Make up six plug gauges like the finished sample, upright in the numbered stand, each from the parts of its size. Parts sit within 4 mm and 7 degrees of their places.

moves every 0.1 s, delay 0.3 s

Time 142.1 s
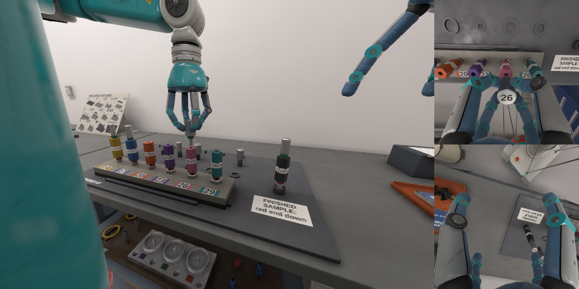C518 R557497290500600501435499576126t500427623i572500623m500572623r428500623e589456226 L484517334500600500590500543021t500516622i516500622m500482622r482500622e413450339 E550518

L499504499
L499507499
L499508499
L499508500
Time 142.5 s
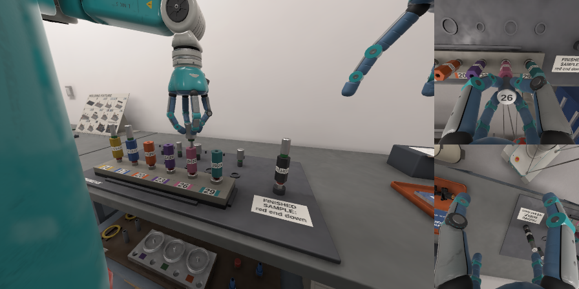C518 R557497290500600501435499576126t500427623i572500623m500572623r428500623e589456226 L484519334501600500590500543021t500516622i516500622m500482622r482500622e414451339 E550518

L499504500
hold
L500499499
hold
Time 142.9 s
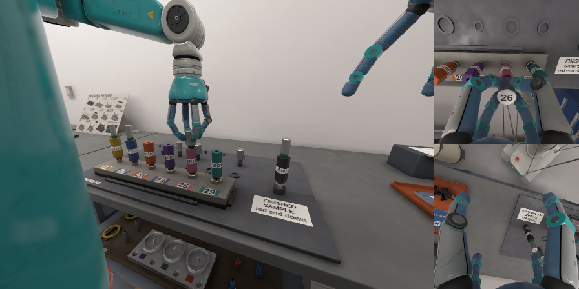C518 R557497290500600501435499576126t500427623i572500623m500572623r428500623e589456226 L484522334500600500590500543021t500516622i516500622m500482622r483500622e414451340 E550518

Lt500490495i486500493m499514493r514500493
Lt500497498i495500498m500505498r505500498
L499498500t500501500i501500500m500499500r499500500
Lt500502500i502500500m500498500r498500500
Lt500503500i503500500m500497500r497500500
Lt500504500i504500500m500496500r496500500
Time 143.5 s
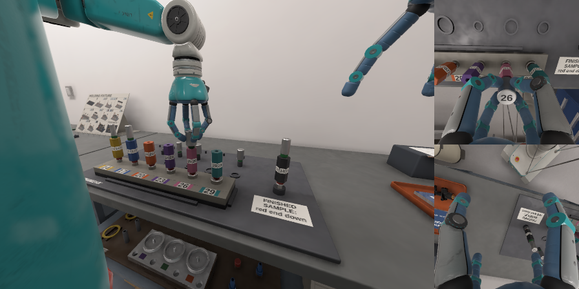C518 R557497290500600501435499576126t500427623i572500623m500572623r428500623e589456226 L484522334501600500590500543022t500517622i517500622m500482622r482500622e414451340 E550518

Lt500513500i513500500m500488500r487500500
L500497499t500515501i515500501m500486501r486500501
L500494499m500489501
L500483499
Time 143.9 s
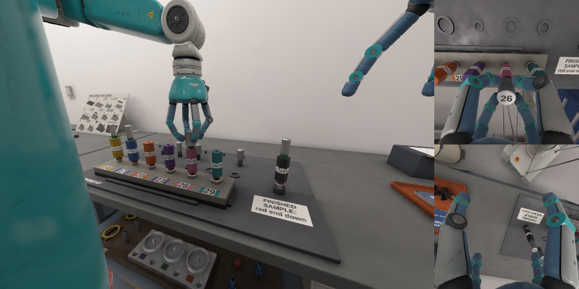C518 R557497290500600501435499576126t500427623i572500623m500572623r428500623e589456226 L484522334501600500590500543033t500523622i522500623m500476622r476500622e414451340 E550518

L499473502m500497500
L498473515
L497479531
L497492544
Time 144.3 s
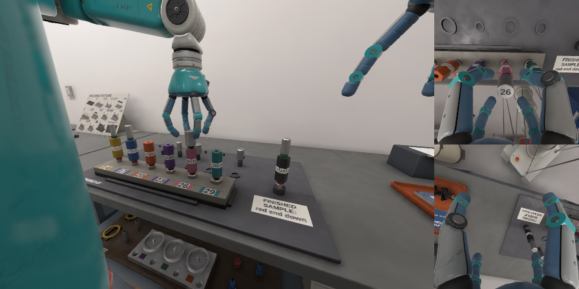C518 R557497290500600501435499576126t500427623i572500623m500572623r428500623e589456226 L484516334501600500590499543056t500535623i534500623m500466623r466500623e413450339 E550518

L496506550500501500500
L496521547
L496532543
L497537540
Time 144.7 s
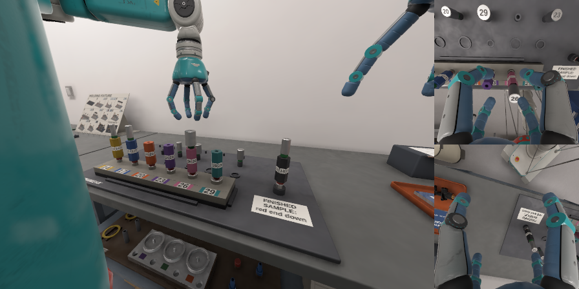C518 R557497290500600501435499576126t500427623i572500623m500572623r428500623e589456226 L483512352500600499590500543057t500535623i534500623m500465623r465500623e412451339 E550518

L497536539
L497532534
L498525525e514504507
L499514514502501500500
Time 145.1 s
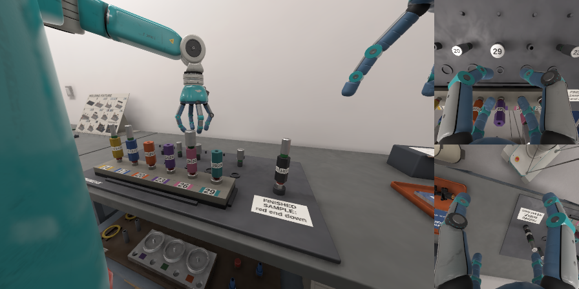C518 R557497290500600501435499576126t500427623i572500623m500572623r428500623e589456226 L481526368500600499591501542057t500535623i534500623m500465623r465500623e416453342 E550518

hold
hold
hold
L499509499499499499500t500495500i495500500m500504500r504500500
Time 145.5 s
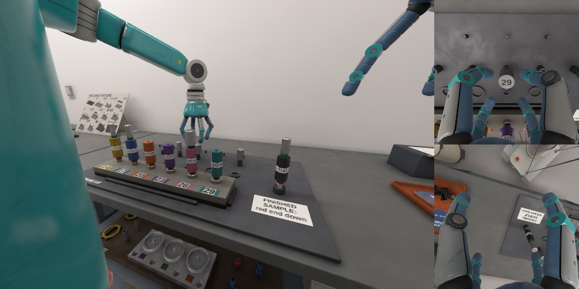C518 R557497290500600501435499576126t500427623i572500623m500572623r428500623e589456225 L481535377499600500591500541057t500535623i534500623m500465623r465500623e422455345 E550518

L499519498t500488500i487500500m500512500r512500500
L499520498t500488500r512500500
L499514499t500488500i488500500m500512500r512500500
L499507499t500494500m500505500r506500500
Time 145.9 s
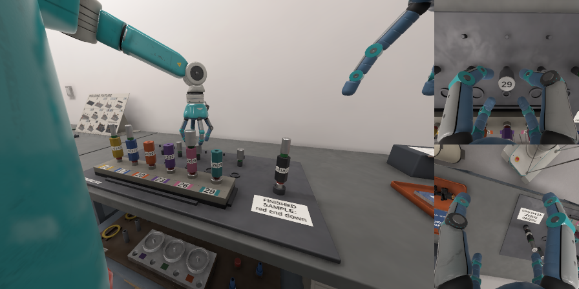C518 R557497290500600501435499576126t500427623i572500623m500572623r428500623e589456226 L480538377500600500591500542053t500532623i533500624m500466623r467500623e422456345 E550518

Lt500496500m500505500r505500500
Lt500498499i496500498m500503499r503500499
Lt500494497i492500496m500508497r508500497
Lt500493497i489500495m500509496r509500496
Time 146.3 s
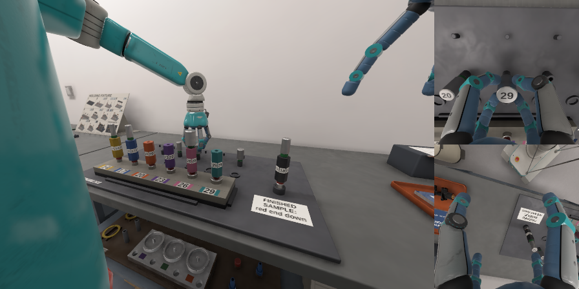C518 R557497290500600501435499576126t500427623i572500623m500572623r428500623e589456226 L480543377500600500591500542029t500520624i520500624m500478623r479500623e424458346 E550518

Lt500494497i491500496m500507497
Lt500494497i490500496m500508497r509500496
Lt500493497r510500496
Li490500495m500509496r510500495
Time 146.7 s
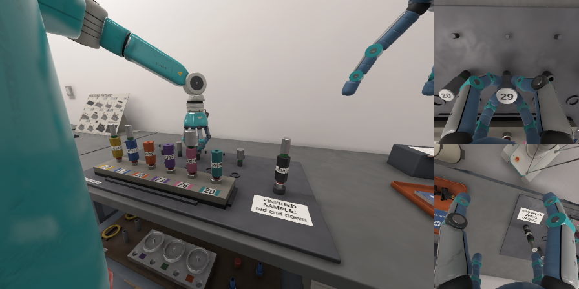C518 R557497290500600501435499576126t500427623i572500623m500572623r428500623e589456226 L480543377500600500591500542025t500519623i519500623m500480622r480500623e424458346 E550518

Li489500495r511500495
Lt500493497
Lm500510496
hold
Lt500492497
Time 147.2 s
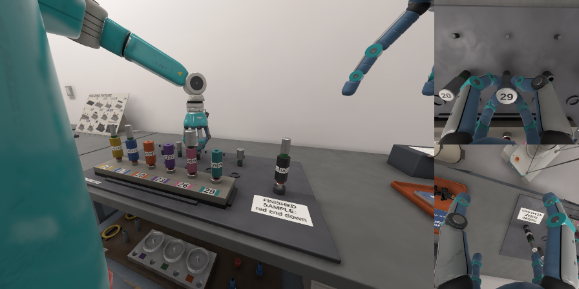C518 R557497290500600501435499576126t500427623i572500623m500572623r428500623e589456226 L480543377500600500591500542025t500519623i518500623m500481622r481500623e423458346 E550518

hold
L499495499
L499488499
L499482499
L500480498
L502476492t500493496
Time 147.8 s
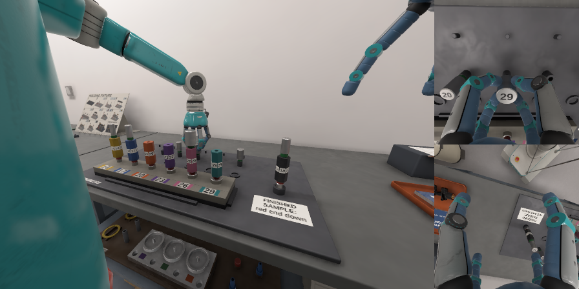C518 R557497290500600501435499576126t500427623i572500623m500572623r428500623e589456225 L480543377500600500591500542025t500518623i518500623m500481622r481500623e423458346 E550518

L506472482t500492496i488500495m500511495r512500495
L510471471i487500494m500512494r513500494
L513470463t500490495i485500493m500514493r515500493
L514471460t500489495i484500492m500515493r516500492
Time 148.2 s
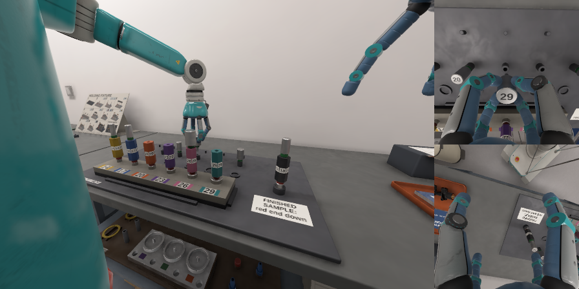C518 R557497290500600501435500576126t500427623i572500623m500572623r428500623e589456225 L481534374500600500591500542025t500518623i518500623m500481622r481500623e421456345 E550518

L515471459500501501500
L515471459
L515471458
L515477457e512488501
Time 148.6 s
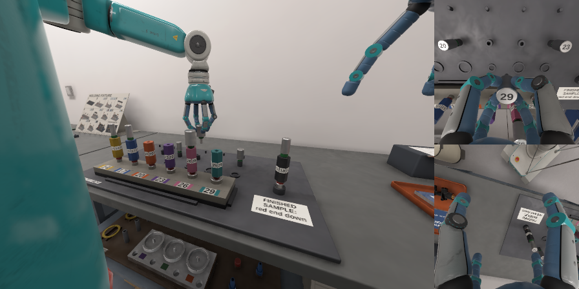C518 R557497290500600501435500576126t500427623i572500623m500572623r428500623e589456226 L487522359501600500591499542024t500518622i518500623m500481622r481500622e419453343 E550518

L516487455e518488503
L515497458
L512504465
L508506476
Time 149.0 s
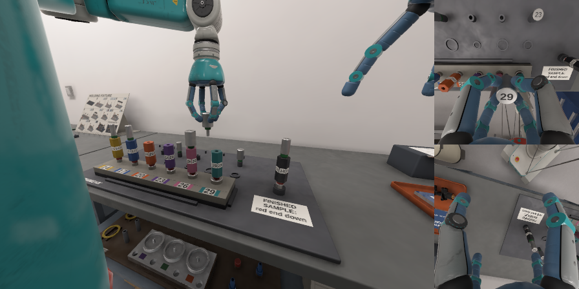C518 R557498290500600501435499576126t500427623i572500623m500572623r428500623e589456226 L495512338500600501591500541024t500518622i518500623m500481622r481500622e424448343 E550518

L503502489
hold
L499498500
hold
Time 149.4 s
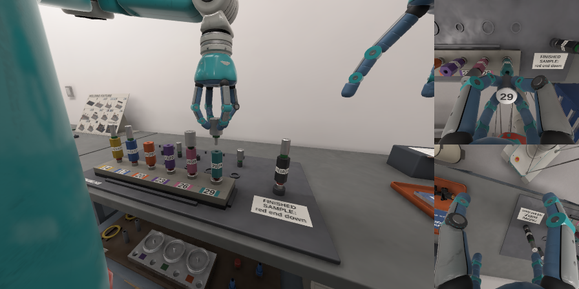C518 R557498290500600501435499576126t500427623i572500623m500572623r428500623e589456226 L499514328500600500591500541024t500518622i518500623m500481622r481500622e430447345 E550518

hold
L500503500500498501500
L500507500500496501500
L500506500
L499503499
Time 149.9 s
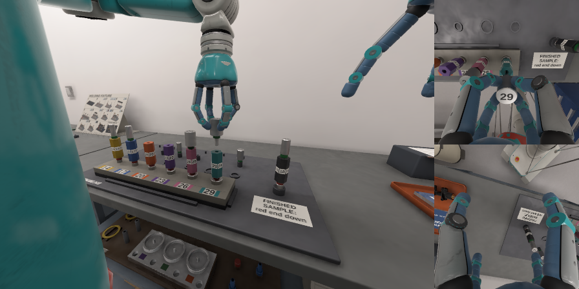C518 R557498290500600501435499576126t500427623i572500623m500572623r428500623e589456226 L499514328500600500591500541024t500518622i518500623m500481622r481500622e431447345 E550518

L499502499
L499502499
L500504499
L499507499
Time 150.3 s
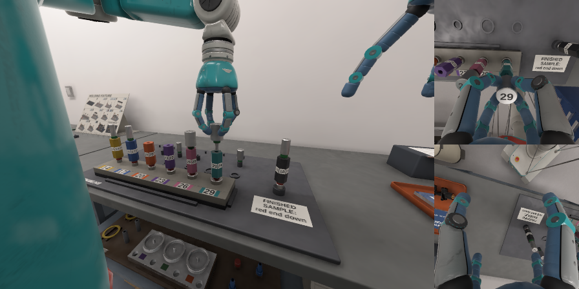C518 R557498290500600501435499576126t500427623i572500623m500572623r428500623e589456225 L499517328499600500590501544024t500518622i518500623m500481622r481500622e432448345 E550518

L499508500
L499507500
L500504499
hold
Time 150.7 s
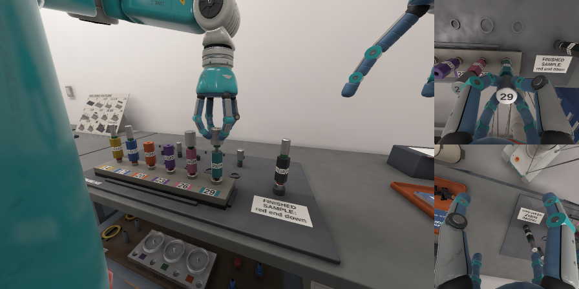C518 R557498290500600501435499576126t500427623i572500623m500572623r428500623e589456226 L499520328499600500590501544024t500518622i518500623m500481622r481500622e432448346 E550518

hold
L499499500
Lt500492496i488500494m500511494r512500494
Lt500497499i496500499m500504499r504500499
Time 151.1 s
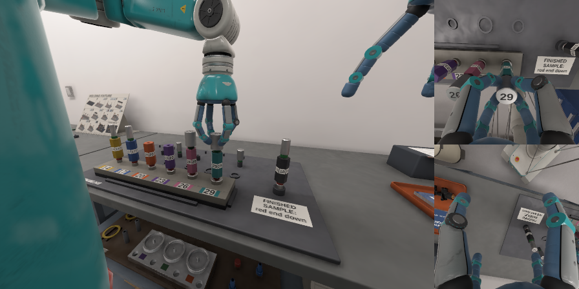C518 R557498290500600501435499576126t500427623i572500623m500572623r428500623e589456226 L499522328500600500590500544024t500518622i518500623m500481622r481500622e433449346 E550518

Lt500501500i501500500m500499500r499500500
Lt500502500i502500500m500498500r498500500
Lt500503500i503500500m500497500r497500500
Lt500504500i504500500m500496500r496500500
L499498499t500511500i511500500m500489500r489500500
L499497499r491500500
L500494500i508500500m500493500r493500500
L500484500t500503500
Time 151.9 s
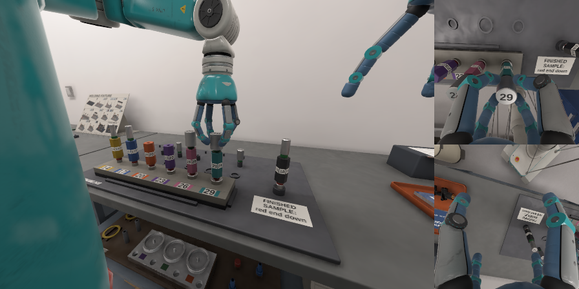C518 R557498290500600501435499576126t500427623i572500623m500572623r428500623e589456226 L499522328500600500590500544033t500523623i522500623m500477622r477500623e433449346 E550518

L501474502i502500500
L506473512m500499501
L514479525500501500500e506494499
L520494535e514498502
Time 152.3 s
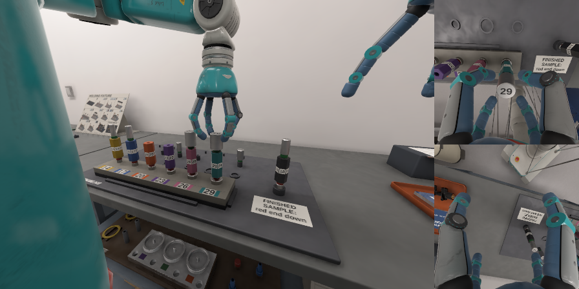C518 R557498290500600501435499576126t500427623i572500623m500572623r428500623e589456225 L499518328500600500590500544050t500532623i531500623m500469622r469500623e432448346 E550518

L522509540500501499500e519504505
L521523539500501499500
L519532536
L518537534500501500500
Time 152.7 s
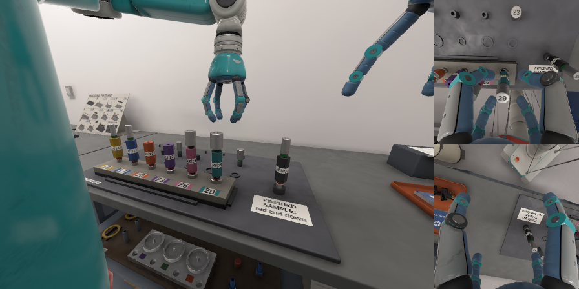C518 R557497290500600501435499576126t500427623i572500623m500572623r428500623e589456226 L507513343500600499590500543051t500532623i532500623m500468623r468500623e437447346 E550518

L517536532
L515531527501501499500
L511524521
L505512511
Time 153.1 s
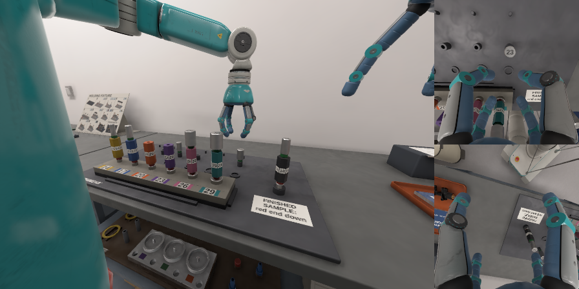C518 R557497290500600501435499576126t500427623i572500623m500572623r428500623e589456226 L514526356499600499591501542051t500532623i532500623m500468623r468500623e445452349 E550518

L501503503
hold
hold
L499509499t500492500i492500500m500509500r507500500
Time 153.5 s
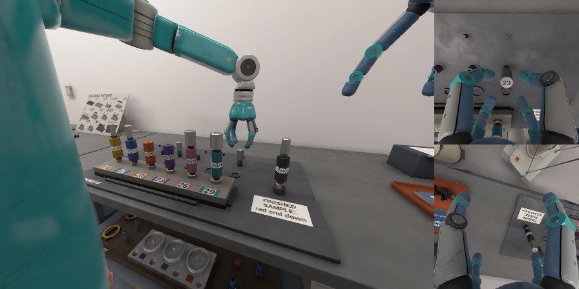C518 R557497290500600501435499576126t500427623i572500623m500572623r428500623e589456225 L518535364500600500591500541051t500532623i532500623m500468623r468500623e452458351 E550518

L499519498t500489500i488500500m500512500r511500500
L499520498t500489500i488500500m500513500r511500500
L500514499t500489500i488500500m500512500r511500500
Lt500497499i495500498m500506498r505500499
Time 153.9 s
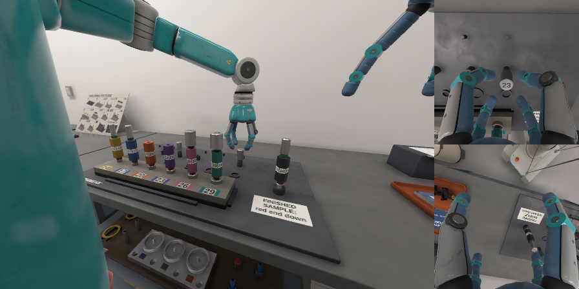C518 R557497290500600501435499576126t500427623i572500623m500572623r428500623e589456226 L518538364500600500591500541044t500528623i529500623m500471624r471500623e452459351 E550518

L499501499t500489495i484500492m500517492r516500493
Lt500499500i498500500m500502499r502500500
Lt500493497i490500496m500511495r509500496
Lt500486493i481500490m500520489r519500490
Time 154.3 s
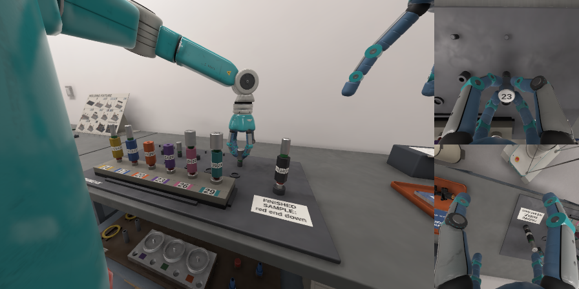C518 R557497290500600501435499576126t500427623i572500623m500572623r428500623e589456226 L518544363500600500591500541022t500518623i517500622m500483623r482500623e453462352 E550518

Lt500480488i472500481m500529481r528500482
L500496500t500481489i474500483m500527482r526500483
L500490500i475500484m500526483
L499483499i476500485m500525484r525500484
